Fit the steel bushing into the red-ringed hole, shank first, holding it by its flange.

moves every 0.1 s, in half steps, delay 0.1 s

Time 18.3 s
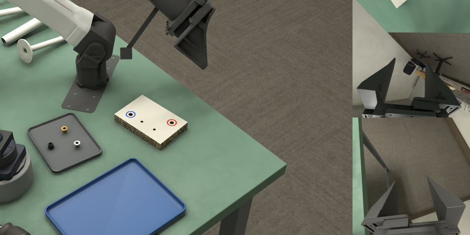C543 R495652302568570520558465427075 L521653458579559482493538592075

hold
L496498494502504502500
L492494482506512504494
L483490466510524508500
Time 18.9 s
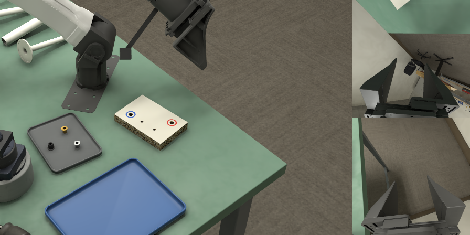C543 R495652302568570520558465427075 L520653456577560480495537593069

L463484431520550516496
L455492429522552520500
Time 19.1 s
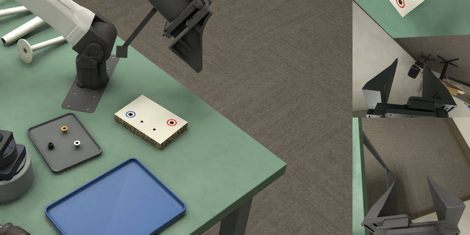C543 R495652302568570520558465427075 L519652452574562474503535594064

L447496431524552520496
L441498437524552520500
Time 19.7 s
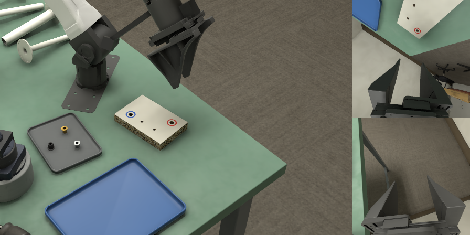C543 R495652302568570520558465427075 L509651436554573459534526590052

L427496461528552511495
L427498465530552509500
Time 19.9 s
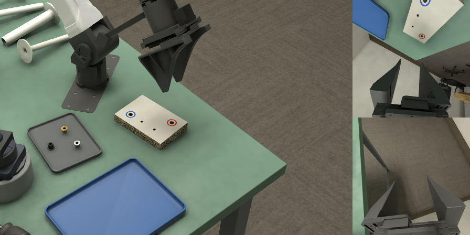C543 R495652302568570520558465427075 L504651432547577456544523587048

L429500469530552507496
L429502473530552507500
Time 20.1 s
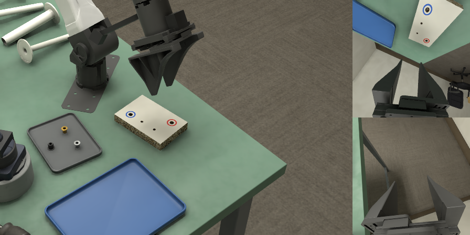C543 R495652302568570520558465427075 L499650428539580455554520582043

L427502475530552505496
L426500480530554503500
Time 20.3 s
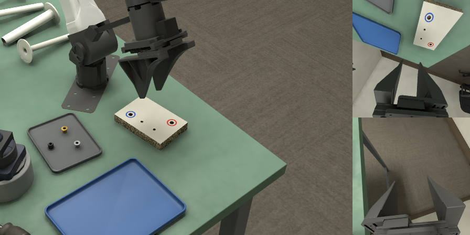C543 R495652302568570520558465427075 L494651426532583455564517575039

L422500484530554501500
L422502488530554499500
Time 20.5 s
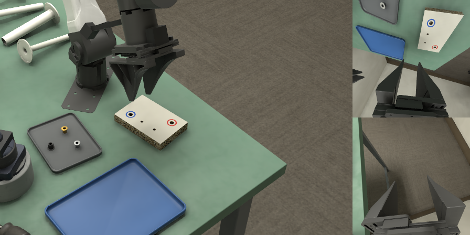C543 R495652302568570520558465427075 L489651423525586456572514568035

L424506492530552497500
L424512496530552497500
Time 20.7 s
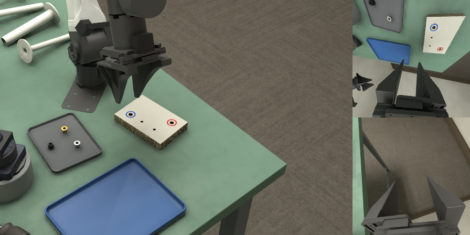C543 R495652302568570520558465427075 L484652421519589458580511559035

L426518500530552495500
L428532503528552493500
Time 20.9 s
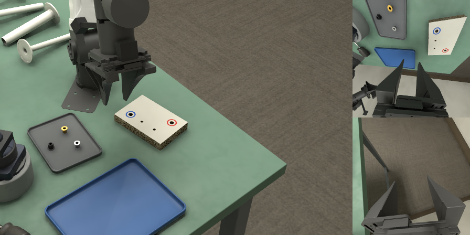C543 R495652302568570520558465427075 L478653420514591462587508549035

L432552507528552491500
L444566507522546492500
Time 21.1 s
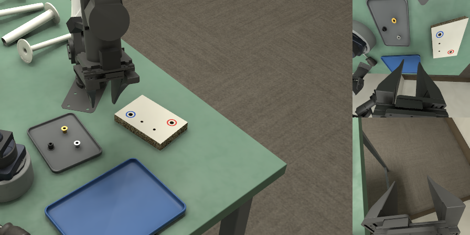C543 R495652302568570520558465427075 L472654420509594466592505539035

L458578511520536492500
L476574510
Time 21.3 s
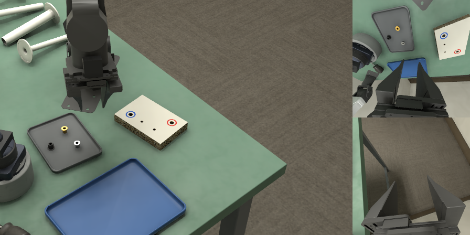C543 R495652302568570520558465427075 L467657420507595469596502528035

L490552502
hold
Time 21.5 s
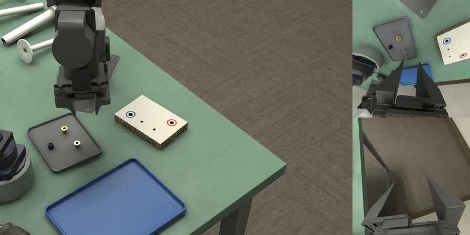C543 R495652302568570520558465427075 L464662422505597475598500521035

hold
hold
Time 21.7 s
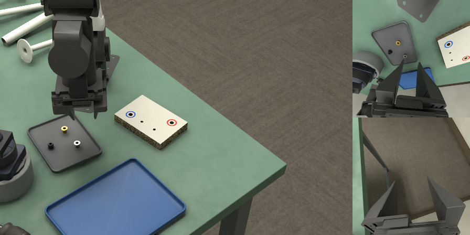C543 R495652302568570520558465427075 L464665422506597476598499519035

hold
hold
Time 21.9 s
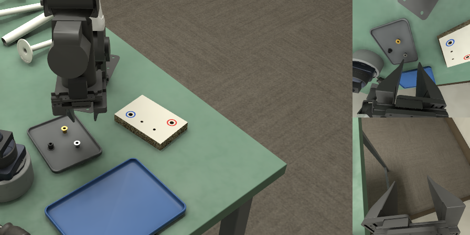C543 R495652302568570520558465427075 L464665421506596474598499519035

hold
L502510504
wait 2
L502510504502504498500
hold
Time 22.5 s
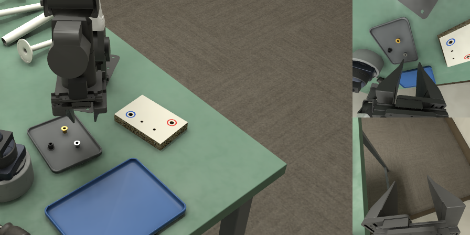C543 R495652302568570520558465427075 L464665421506596474598499519035

hold
L494524478494506498500
L487540458486508498500
L481554456486510498500
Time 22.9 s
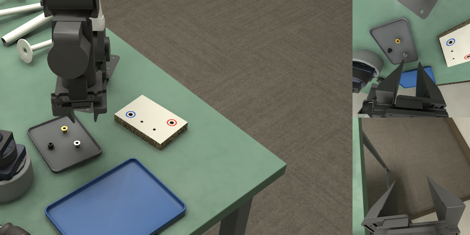C543 R495652302568570520558465427075 L464665421506596474598499519035

L479564464490512500500
L484558476494510500500
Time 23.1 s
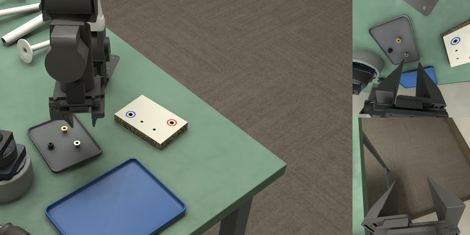C543 R495652302568570520558465427075 L463668419506596472599499517035

L488548484496508500500
L490538490
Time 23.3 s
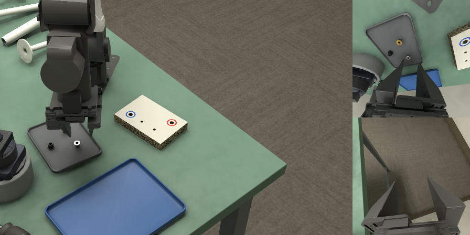C543 R495652302568570520558465427075 L462672417505595471599499515035

L492530494500506498500
L494522498
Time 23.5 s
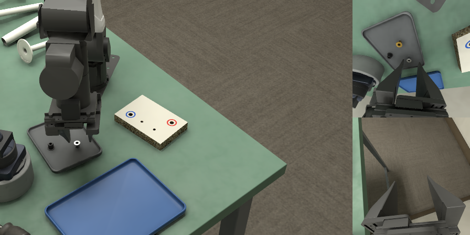C543 R495652302568570520558465427075 L461674417504595470599500514035

hold
hold
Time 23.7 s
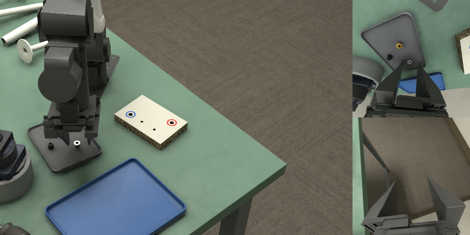C543 R495652302568570520558465427075 L460675416504595470599500513035

hold
hold
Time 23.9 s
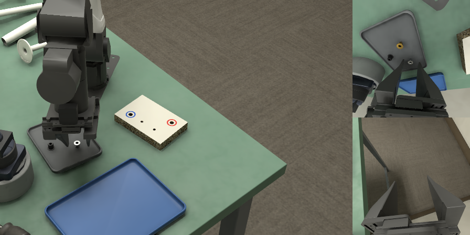C543 R495652302568570520558465427075 L460676416504595469599500512035

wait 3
L500502502498502500500
L500496500494502500500
L498498502
L494500506496504500500
hold
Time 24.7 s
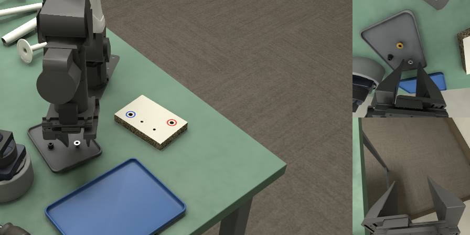C543 R495652302568570520558465427075 L460676416504595469599500512035

hold
hold
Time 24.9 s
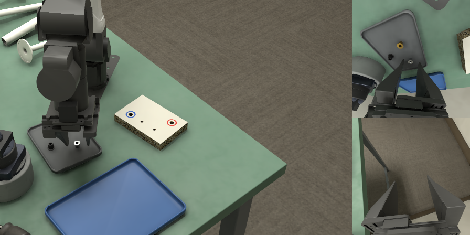C543 R495652302568570520558465427075 L460675416504595468599500512035

hold
hold
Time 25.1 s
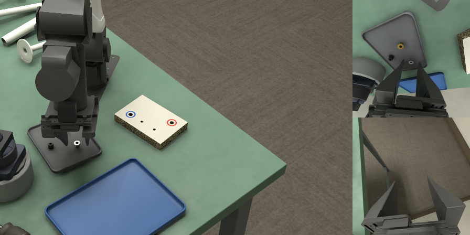C543 R495652302568570520558465427075 L460675416504595468599500512035

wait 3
L498502502500502500497
L500502500
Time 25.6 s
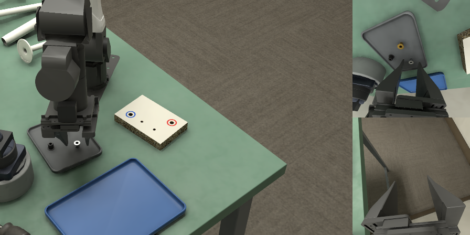C543 R495652302568570520558465427075 L460675416504595468599500512034

L500502500500502500497
hold
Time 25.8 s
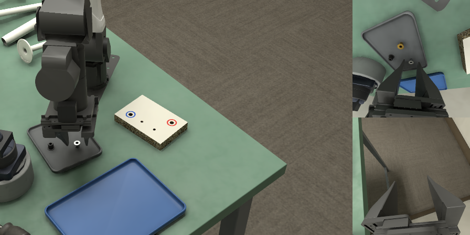C543 R495652302568570520558465427075 L460675416504595468599500512029

L500502500500502500497
hold
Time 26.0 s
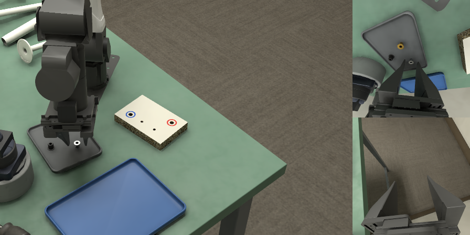C543 R495652302568570520558465427075 L460675416504595468599500512026

L500502500500502500497
hold
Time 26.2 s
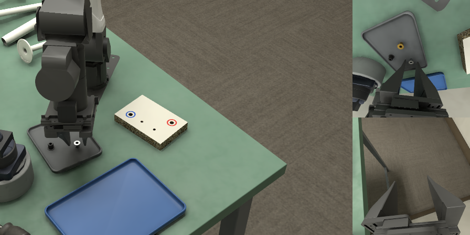C543 R495652302568570520558465427075 L460675416504595468599500512023

L500502500500502500497
hold
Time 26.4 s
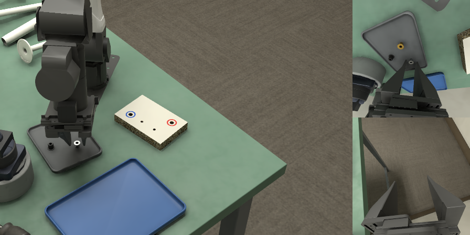C543 R495652302568570520558465427075 L460675416504595468599500512020

L500502500500502500497
hold
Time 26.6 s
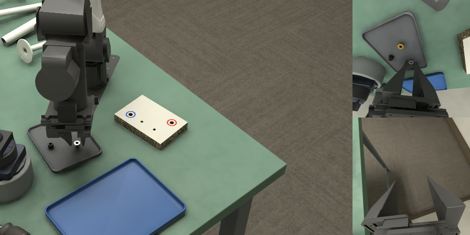C543 R495652302568570520558465427075 L460675416504595468599500512017

L500502500500502500497
hold
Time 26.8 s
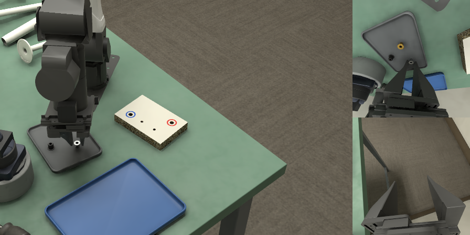C543 R495652302568570520558465427075 L460675416504595468599500512014

L498502500500502500497
hold
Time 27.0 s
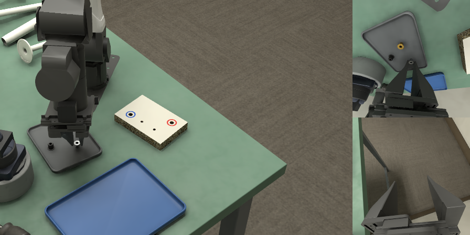C543 R495652302568570520558465427075 L460675416504595468599500512012

L500502500500502500497
hold
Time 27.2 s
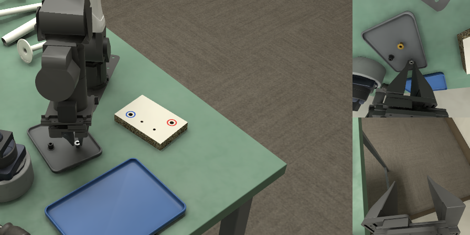C543 R495652302568570520558465427075 L460675416504595468599500512011

hold
L502476500498500498500
L508452500498498498500
L532430497498486498500
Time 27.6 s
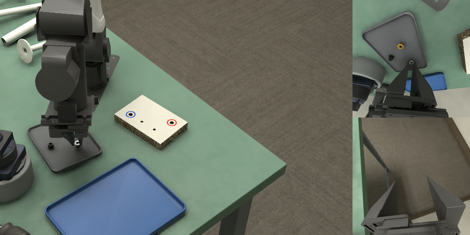C543 R495652302568570520558465427075 L460675416504595468599500512011

L556412495496470498500
L578416494496456500500
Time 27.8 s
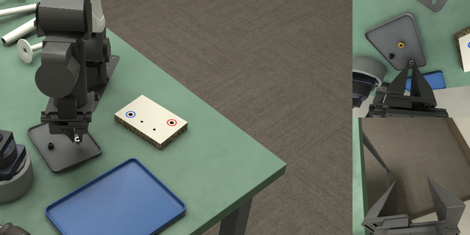C543 R495652302568570520558465427075 L461672416504595469599500513011

L592434504500448502500
L596454518504444502500
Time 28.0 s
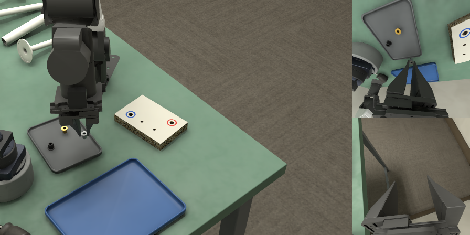C543 R495652302568570520558465427075 L466666414508594466597500523011

L595468524506442504500
L593476526504442506500
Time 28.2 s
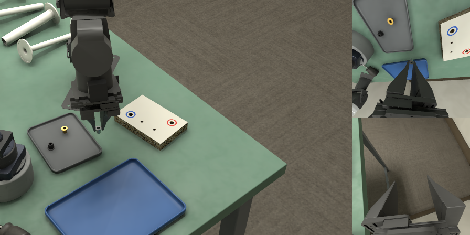C543 R495652302568570520558465427075 L473663415512594468594500535011

L591480526502442506500
L591484528502442506500
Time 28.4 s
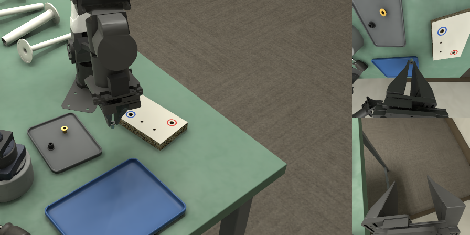C543 R495652302568570520558465427075 L480662417515594470588501547011

L589486532500442506500
L587490534498442506500
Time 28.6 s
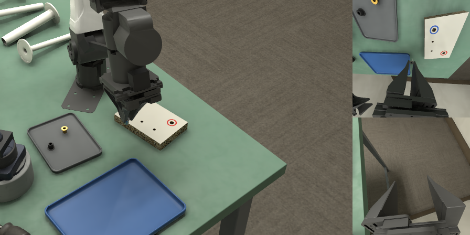C543 R495652302568570520558465427075 L486661419518594473581501558011

L587494536496442506500
L585506540496442506500
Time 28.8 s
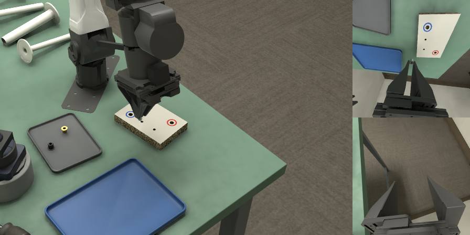C543 R495652302568570520558465427075 L493661422521595475573501569011

L583518542494444504500
L567532535496452504500
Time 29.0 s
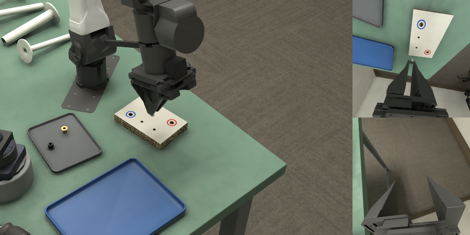C543 R495652302568570520558465427075 L498661426523595479563502578011

L546544523494464502500
L524544512
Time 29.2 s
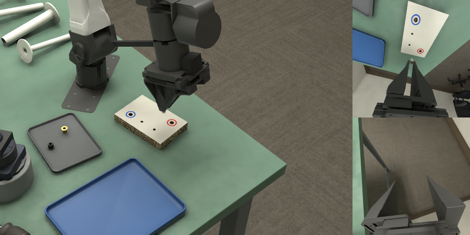C543 R495652302568570520558465427075 L503662429525595481553503585011

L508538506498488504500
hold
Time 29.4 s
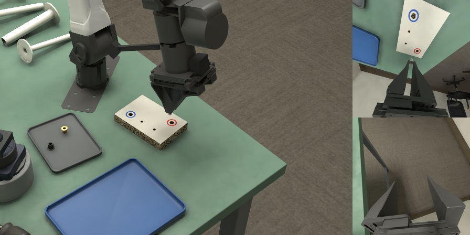C543 R495652302568570520558465427075 L505665430526595482549503587011

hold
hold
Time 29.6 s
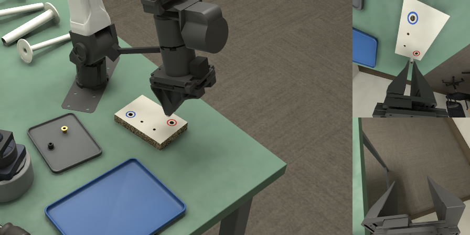C543 R495652302568570520558465427075 L505666430526595482548503587011

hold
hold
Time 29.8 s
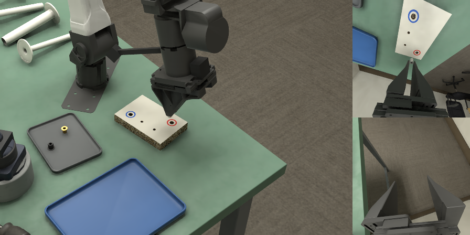C543 R495652302568570520558465427075 L505666430526595482548503587011

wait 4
L500496498496498498500
L504486496492498492500
L516492498490496484500
